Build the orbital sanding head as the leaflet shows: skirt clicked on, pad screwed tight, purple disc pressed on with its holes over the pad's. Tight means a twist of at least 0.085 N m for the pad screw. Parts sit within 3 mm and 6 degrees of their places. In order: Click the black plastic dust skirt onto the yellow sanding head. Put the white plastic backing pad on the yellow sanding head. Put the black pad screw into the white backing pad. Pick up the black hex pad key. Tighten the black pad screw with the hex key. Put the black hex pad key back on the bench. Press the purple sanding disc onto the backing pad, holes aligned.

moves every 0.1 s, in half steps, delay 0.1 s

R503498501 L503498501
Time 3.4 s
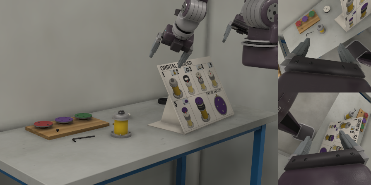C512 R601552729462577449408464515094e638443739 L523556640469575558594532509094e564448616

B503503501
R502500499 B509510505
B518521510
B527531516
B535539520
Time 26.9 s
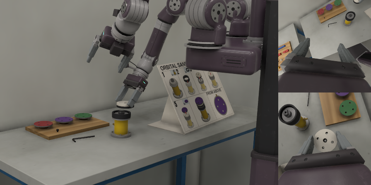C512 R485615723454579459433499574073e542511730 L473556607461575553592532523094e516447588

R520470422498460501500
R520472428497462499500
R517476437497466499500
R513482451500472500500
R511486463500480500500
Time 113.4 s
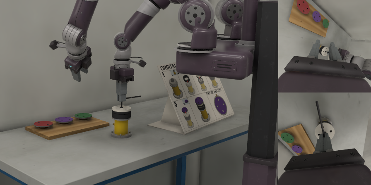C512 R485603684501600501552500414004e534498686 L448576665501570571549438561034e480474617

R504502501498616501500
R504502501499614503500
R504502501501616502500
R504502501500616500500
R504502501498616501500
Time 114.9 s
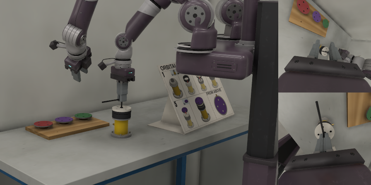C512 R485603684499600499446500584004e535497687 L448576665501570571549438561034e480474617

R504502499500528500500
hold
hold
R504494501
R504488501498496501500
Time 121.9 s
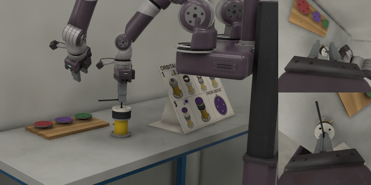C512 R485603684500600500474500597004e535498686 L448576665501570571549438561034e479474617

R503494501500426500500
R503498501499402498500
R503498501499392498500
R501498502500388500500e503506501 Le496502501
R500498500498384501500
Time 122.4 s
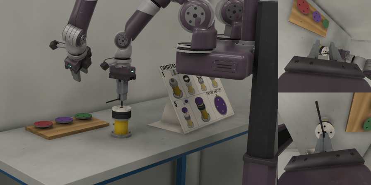C512 R485602684500600500415501553004e534496686 L448576665501570571549438561034e479474617

R502498499500384500500
R504498501500386500500
R503498501499386498500
R503500501499384498500e500506500 Le496502501
R502500499500384500500 Le508502499
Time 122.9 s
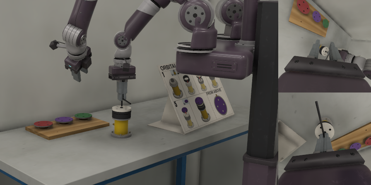C512 R485602684501600500411501454004e534497686 L448576665501570571549438561034e479474617

R502500499500386500500
R504498499500386500500
R504498501500386500500
R503498501500384500500
R503498501501384497500e500506500 Le496502501
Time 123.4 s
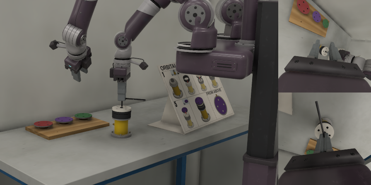C512 R485603684500600500495500400004e535497686 L448576665501570571549438561034e479474617

R503500501501384497500
R504500501500384500500
R504498499500386500500
R504498501500384500500
R503498501500386500500e501502502
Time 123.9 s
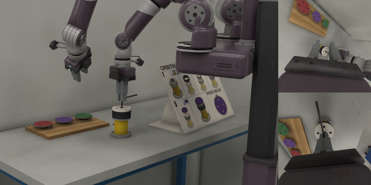C512 R485603684500600501584500445004e535497686 L448576665501570571549438561034e479474617

R503500501500386500500
R503498501500384500500
R503498501500384500500
R503498501500386500500e503504501 Le496502501
R503498501500392500500
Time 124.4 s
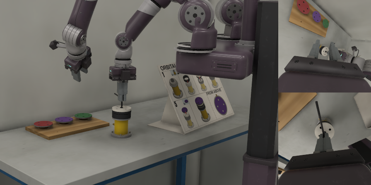C512 R485603684499600500590500544004e535497686 L448576665501570571549438561034e479474617

R503498501500430500500
R503500501500472500500
hold
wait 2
R504500499
R504504501
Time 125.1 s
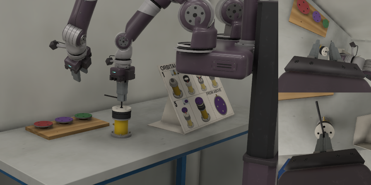C512 R485603684499600500565500576004e535497686 L448576665501570571549438561034e479474617

R503504501
R503504501500506500500
R504502499502536499500
R504500499500572500500
R504498499500598500500
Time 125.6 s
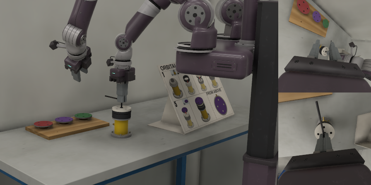C512 R485604684499600501572500570004e535498686 L448576665501570571549438561034e479474617

R504498501498610501500
R504498499500616500500e500506500 Le496502501
R504498499500616500500 Le508502499
R504498499500616500500
R504498501498616501500
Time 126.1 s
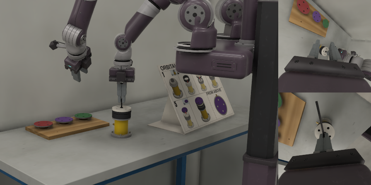C512 R485604684500600501598500480004e535498686 L448576665501570571549438561034e479474617

R504498501498616501500
R504498499500614500500
R504498499500614500500e498504501
R504498499498616501500
R504498501498616501500
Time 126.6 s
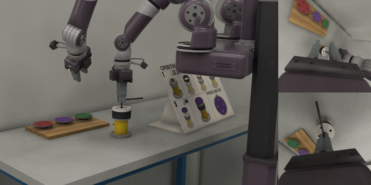C512 R485604684500600501533501406004e534498686 L448576665501570571549438561034e479474617

R504498501498614501500
R504498499498616501500e501506502 Le496502501
R504498499500616500500
R504498499500616500500
R504498499498616501500
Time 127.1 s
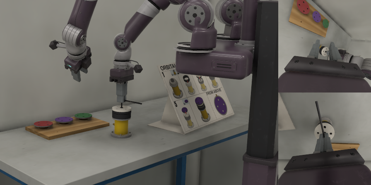C512 R485604684501600500436500423004e534498686 L448576665501570571549438561034e479474617

R504498499499616503500
R504498499499616503500
R504498499498614501500e503504501 Le496502501
R504498499498614501500
R504498499498614501500
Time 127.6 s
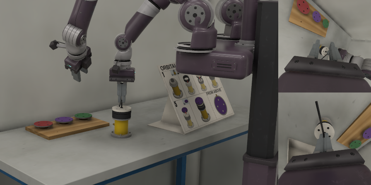C512 R485604684500600500401500517004e534498686 L448576665501570571549438561034e479474617

R504498499501616502500
R504498499500616500500
R502498499500608500500
R502498499498570501500
hold
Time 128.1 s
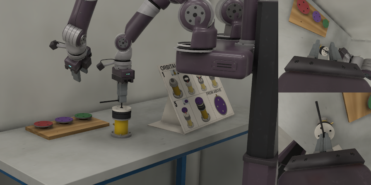C512 R485604684500600500463500593004e534498686 L448576665501570571549438561034e479474617

R502498499501504502500
hold
hold
R502490499
R503484501498494501500e507494502
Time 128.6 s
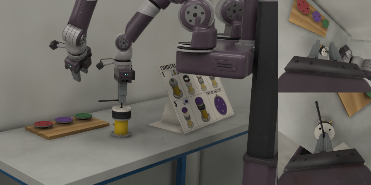C512 R485604684499600500474499597004e534497686 L448576665501570571549438561034e479474617

R503484501500462500500e505496503
R504494501499426498500e501500502
R502498499499402498500
R502500499500390500500
R503500501500386500500e503504501 Le496502501
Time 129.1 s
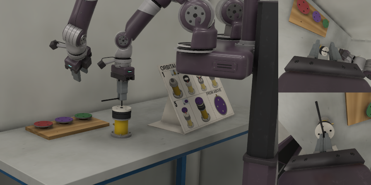C512 R485602684500600500435500576004e535496686 L448576665501570571549438561034e479474617

R503498501500386500500
R503498501499386498500
R502498499499386498500
R502498499499384498500
R504500499500386500500e502506499 Le496502501
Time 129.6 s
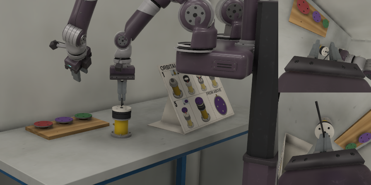C512 R485602684500600500401500483004e534497686 L448576665501570571549438561034e479474617

R504500501500386500500 Le508502499
R504498501500384500500
R503498501499384498500
R502498499499384498500
R502500499499384498500
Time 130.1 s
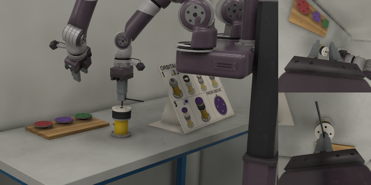C512 R485602684501600500464500407004e535497686 L448576665501570571549438561034e479474617

R503500501500386500500e502502499
R503498501500384500500
R504498501500384500500
R504498501500386500500e502504499 Le496500501
R504498501500386500500
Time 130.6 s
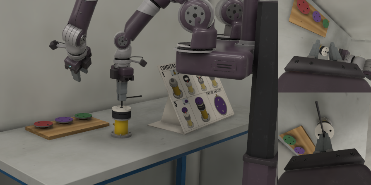C512 R485603684501600500563500422004e534497686 L448576665501570571549438561034e479474617

R503498501500386500500
R503500501500384500500
R503498501500384500500
R503498501500384500500e503504501 Le498502501
R503498501500384500500
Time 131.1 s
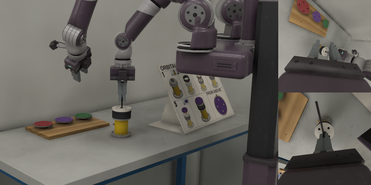C512 R485603684500600500599500514004e535497686 L448576665501570571549438561034e479474617

R503498501500392500500
R503498501500432500500
R503498501500472500500
hold
hold
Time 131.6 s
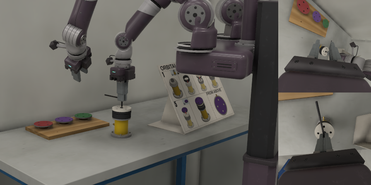C512 R485603684500600500565500576004e535497686 L448576665501570571549438561034e479474617

hold
R504504501
R504508501
R503508501
R502506499500506500500
R502506499501538502500
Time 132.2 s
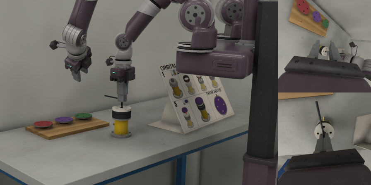C512 R485604684500600500565500576004e535497686 L448576665501570571549438561034e479474617

R504504501500574500500
R504500501500598500500
R504500501500610500500e502508499 Le498500501
R504500501500614500500
R504500501500616500500
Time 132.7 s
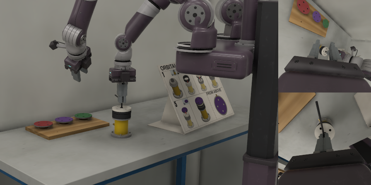C512 R485604684500600501598500521004e534498686 L448576665501570571549438561034e479474617

R504500501500616500500 L504498501
R504500501500616500500
R504500501498616501500
R504500501498616501500e500504500
R504500501500614500500
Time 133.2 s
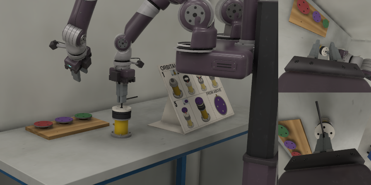C512 R485604684500600501568500426004e534498686 L448576665501570571549438561034e479474617

R504500499500616500500
R504500499500616500500
R504500501498616501500
R504500501498616501500e503506503 Le496502501
R504500499498616501500
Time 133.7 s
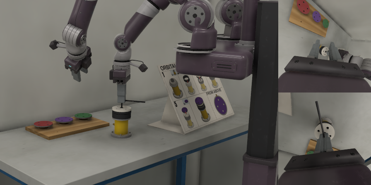C512 R485605684500600500471500404004e534498686 L448576665501570571549438561034e479474617

R504500499500616500500
R504500499498616501500
R504500499499614503500
R504500499499614503500
R504500499500616500500e503504501 Le496502501
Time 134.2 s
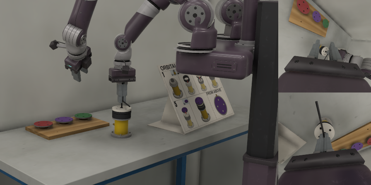C512 R485605684500600500403500476004e534498686 L448576665501570571549438561034e479474617

R504500499498616501500
R504500499498616501500
R504500499499614503500 Le511504501
R504500499500616500500
R504500499500608500500
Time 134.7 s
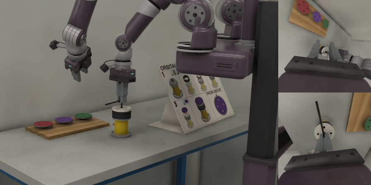C512 R485605684499600500430500572004e534498686 L448576665501570571549438561034e479474617

R504500499500568500500
R504500501500526500500
hold
hold
R504490499
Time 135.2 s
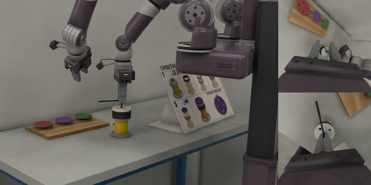C512 R485605684499600500475500597004e534498686 L448576665501570571549438561034e479474617

R504484499500492500500
R502486499500462500500
R503494501500428500500e503504503 Le496502501
R501496502500402500500
R501498502500390500500
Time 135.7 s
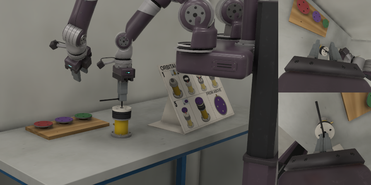C512 R485603684500600500451500587004e535497686 L448576665501570571549438561034e479474617

R500498500499386498500
R502498499499384498500
R502498499497384499500e501506502 Le498500501
R503500501498386501500
R503500501500386500500
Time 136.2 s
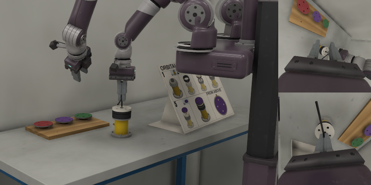C512 R485603684500600499400500504004e535497686 L448576665501570571549438561034e479474617

R504498499500384500500
R504498499499384498500
R502500499499386498500e500506500
R503500501500386500500
R504498501500384500500
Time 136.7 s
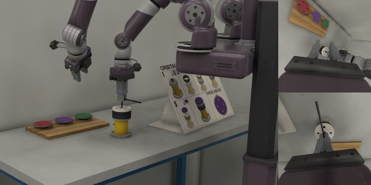C512 R485603684501600499445500416004e534497686 L448576665501570571549438561034e479474617

R504496501500384500500
R504500501502384499500
R502500499502386499500e502506499 Le496502501
R502498499500384500500
R503498501499384498500
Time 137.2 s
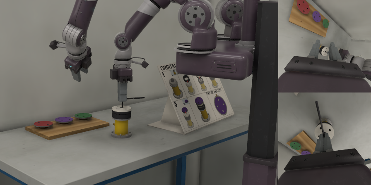C512 R485603684501600501544500410004e535498686 L448576665501570571549438561034e479474617

R503498503500384500500
R503498501500386500500
R504500501500384500500e503504501 Le498502501
R504500501500386500500
R503498501500384500500
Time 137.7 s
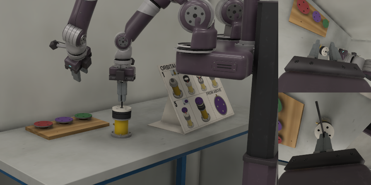C512 R485603684500600501600500493004e535497686 L448576665501570571549438561034e479474617

R501498502500386500500
R503498501500392500500
R503498501500430500500
R503498501
R504498501500496500500
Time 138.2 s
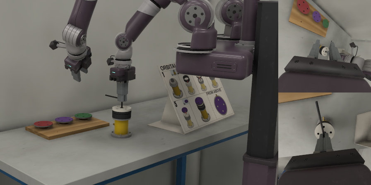C512 R485603684499600501567500575004e535497686 L448576665501570571549438561034e479474617

hold
hold
hold
R503504501500498500500
R503508501
R503506501
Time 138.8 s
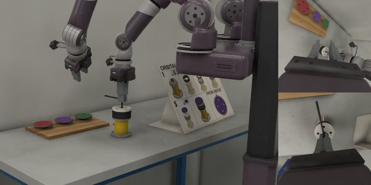C512 R485604684500600501564500576004e534497686 L448576665501570571549438561034e479474617

R504504501500506500500
R504502501500538500500
R504500501500572500500
R504500501500598500500
R504500501500610500500
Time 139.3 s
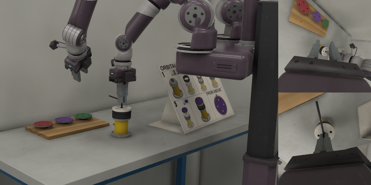C512 R485605684499600501587500550004e534498686 L448576665501570571549438561034e479474617

R504500501500614500500
R504500501500614500500e498504501
R504500501500614500500
R504500499500616500500
R504500499500616500500
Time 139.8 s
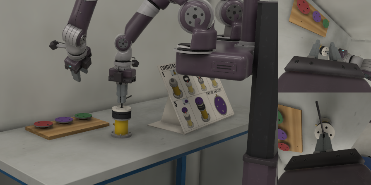C512 R485605684500600501588501452004e534498686 L448576665501570571549438561034e479474617

R504500501498616501500e501508502 Le496502501
R504500501498616501500
R504500501498616501500
R504500499498616501500
R504500499498616501500
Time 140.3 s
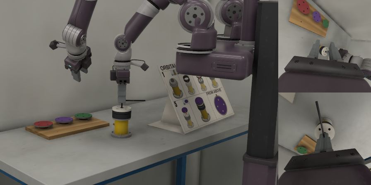C512 R485605684500600500503500400004e534498686 L448576665501570571549438561034e479474617

R504500499498616501500
R504500499498614501500e501506502 Le498500501
R504500499498616501500
R504500499498616501500
R504500499498616501500
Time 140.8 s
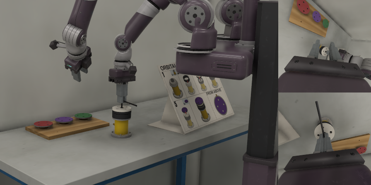C512 R485605684500600500415500447004e534498686 L448576665501570571549438561034e479474617

R504500499498616501500
R504500499500616500500
R504500499500616500500e503506501 Le497502499
R504500499498616501500
R504500499499616503500
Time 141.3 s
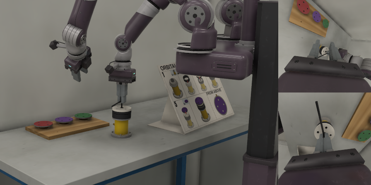C512 R485605684500600500411500546004e533498686 L448576665501570571549438561034e479474617

R504500499501616502500
R504500499500606500500
R504500501498568501500
R504500501498528501500
hold
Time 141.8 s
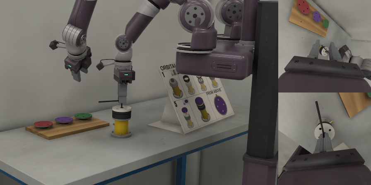C512 R485605684499600500474500596004e534497686 L448576665501570571549438561034e478474617

hold
R502492499
R502484499500494500500
R502484499500462500500
R503492501500426500500e503502501
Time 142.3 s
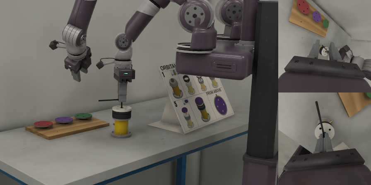C512 R485603684499600500470500595004e534496686 L448576665501570571549438561034e478474617

R501498502500402500500e501506502
R501498502499390498500
R500498500499386498500
R502500499500384500500
R502498499500386500500
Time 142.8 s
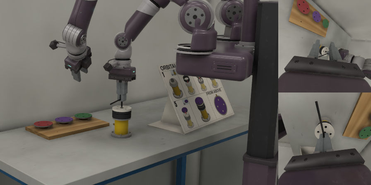C512 R485603684500600499406500534004e534497686 L448576665501570571549438561034e479474617

R504498501500386500500e503506501 Le496502501
R504498501500386500500
R503498501500384500500
R502500499499384498500
R502500499499384498500
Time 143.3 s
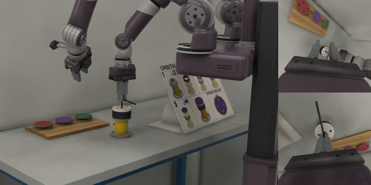C512 R485603684500600500423500437004e534497686 L448576665501570571549438561034e479474617

R502500499500384500500e500506500 Le498502501
R503498501500386500500
R504498501500384500500
R504498501499384498500
R503498501500384500500
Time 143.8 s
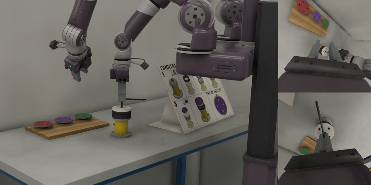C512 R485603684501600500516500401004e534497686 L448576665501570571549438561034e479474617

R503498501500386500500e502504499 Le496502501
R503500501500386500500
R504500501502384499500
R504500501502384499500
R503498501500384500500
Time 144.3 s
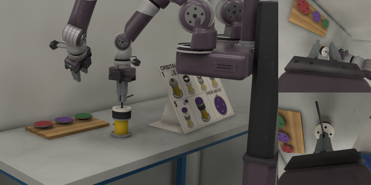C512 R485603684501600501593500463004e534497686 L448576665501570571549438561034e478473617

R503498501500384500500e503504501 Le498502501
R503498501500386500500
R503498501500386500500
R503498501500392500500
R504498501500430500500
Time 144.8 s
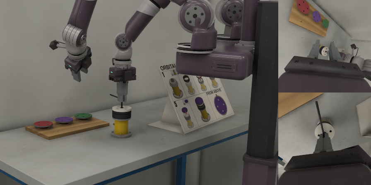C512 R485603684500600501579500561004e534497686 L448576665501570571549438561034e478473617

R502498499500472500500
hold
R503498501
hold
hold
R503504501
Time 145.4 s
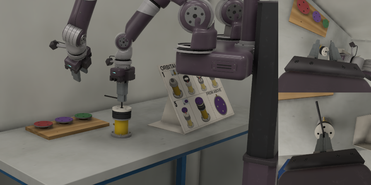C512 R485603684499600501564500576004e534496686 L448576665501570571549438561034e478473617

R503506501
R503506501
R503504501500506500500
R503502501500532500500
R503500501500562500500e503506501 Le498502501
